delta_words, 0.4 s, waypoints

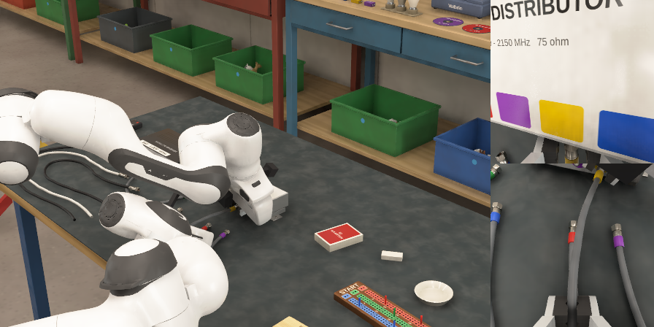R -166 932 1574, 41 60 68, 85 0 -52, 6. L -46 931 1694, -7 91 41, 60 37 -71, 21. Camera 968, -1 44 90, 100 3 0

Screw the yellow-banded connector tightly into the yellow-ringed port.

R right 1 tipaway 0 close 3 L left 3 away 2 tipnear 24 tipright 21
